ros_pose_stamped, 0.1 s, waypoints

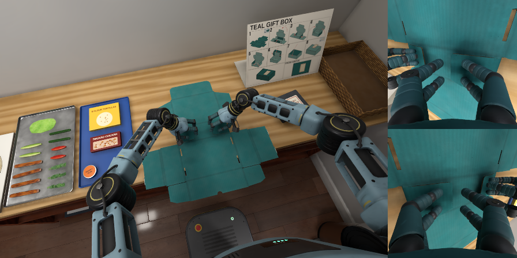R 561 -64 899, 0 50 -87, 0 87 50, 30, tips 18 -24 131, 19 23 131, -19 22 131, -19 -28 132. L 561 53 899, 0 -50 -87, 1 87 -50, 30, tips 18 23 131, 19 -23 131, -19 -23 131, -19 24 131. Base. Camera 215 104 1681, 41 -8 -91, -23 -97 -2
right_pose: {position: {x: 0.5609, y: -0.0644, z: 0.8992}, orientation: {x: 0.002, y: 0.966, z: 0.259, w: 0.001}}
right_gripper: {position: 0.0304}
right_thumb: {thumb_x: 0.0183, thumb_y: -0.0236, thumb_z: 0.1311}
right_index: {index_x: 0.0186, index_y: 0.0229, index_z: 0.1310}
right_middle: {middle_x: -0.0186, middle_y: 0.0224, middle_z: 0.1308}
right_ring: {ring_x: -0.0186, ring_y: -0.0278, ring_z: 0.1321}
left_pose: {position: {x: 0.5612, y: 0.0532, z: 0.8987}, orientation: {x: 0.003, y: 0.966, z: -0.259, w: 0.000}}
left_gripper: {position: 0.0301}
left_thumb: {thumb_x: 0.0183, thumb_y: 0.0232, thumb_z: 0.1309}
left_index: {index_x: 0.0186, index_y: -0.0231, index_z: 0.1314}
left_middle: {middle_x: -0.0186, middle_y: -0.0230, middle_z: 0.1310}
left_ring: {ring_x: -0.0186, ring_y: 0.0237, ring_z: 0.1309}
base: {forward: 0.0000, left: 0.0000, turn_left: 0.000}

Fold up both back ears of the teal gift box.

right_pose: {position: {x: 0.5585, y: -0.0741, z: 0.9292}, orientation: {x: 0.002, y: 0.966, z: 0.258, w: 0.000}}
right_gripper: {position: 0.0309}
right_thumb: {thumb_x: 0.0183, thumb_y: -0.0232, thumb_z: 0.1311}
right_index: {index_x: 0.0186, index_y: 0.0233, index_z: 0.1311}
right_middle: {middle_x: -0.0186, middle_y: 0.0227, middle_z: 0.1309}
right_ring: {ring_x: -0.0186, ring_y: -0.0262, ring_z: 0.1315}
left_pose: {position: {x: 0.5635, y: 0.0629, z: 0.9287}, orientation: {x: 0.003, y: 0.966, z: -0.259, w: 0.000}}
left_gripper: {position: 0.0296}
left_thumb: {thumb_x: 0.0186, thumb_y: 0.0235, thumb_z: 0.1308}
left_index: {index_x: 0.0186, index_y: -0.0229, index_z: 0.1305}
left_middle: {middle_x: -0.0186, middle_y: -0.0234, middle_z: 0.1307}
left_ring: {ring_x: -0.0186, ring_y: 0.0220, ring_z: 0.1310}
base: {forward: 0.0001, left: -0.0003, turn_left: 0.000}
